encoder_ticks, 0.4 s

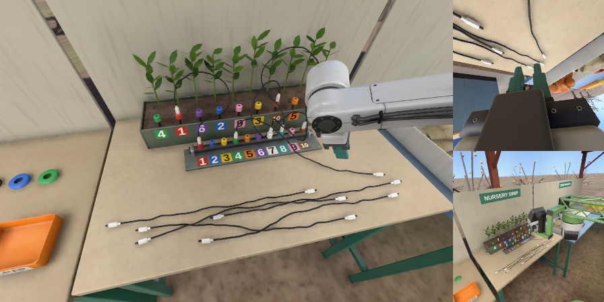R joints 57 97 -112 117 77 -98 9, 778 -197 142, -12 -52 -85, 79 -57 23, 19. Torso joints 459. Base. Head -12 50. Camera 517 179 536, 63 -13 -77, -21 -98 0
2698,3153,774,3375,2926,934,2152,19,459,0,0,2048,1912,2617

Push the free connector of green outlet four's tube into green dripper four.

2664,3138,642,3290,2855,927,1991,19,459,0,0,2048,1912,2617
